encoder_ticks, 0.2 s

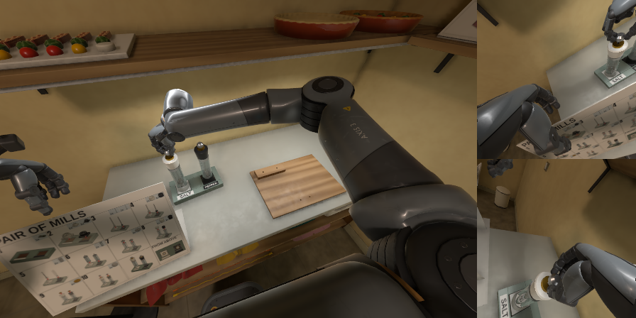R joints 91 36 -87 93 76 -44 34, 608 115 271, 0 0 -100, 64 77 0, 18, tips 17 30 123, 25 65 124, 6 63 124, -14 43 56. L joints 57 115 -56 114 -79 71 -145, 434 356 336, -34 -9 -94, -90 -26 35, 59, tips 17 -9 124, 27 -85 125, 6 -85 125, -16 -85 121. Torso joints 778. Base. Head -16 47. Camera 127 -22 683, 66 -19 -73, -28 -96 0
3086,2456,1059,3101,2910,1548,2437,18,17,30,123,25,65,124,6,63,124,-14,43,56,2697,3355,1415,3345,1149,2857,395,59,17,-9,124,27,-85,125,6,-85,125,-16,-85,121,778,0,0,2048,1866,2583

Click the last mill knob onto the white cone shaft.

3086,2455,1059,3100,2911,1548,2436,3,18,39,121,24,57,122,6,62,124,-13,43,56,2697,3354,1415,3344,1149,2857,394,60,17,-9,124,27,-85,125,6,-85,125,-16,-85,121,778,0,0,2048,1866,2583
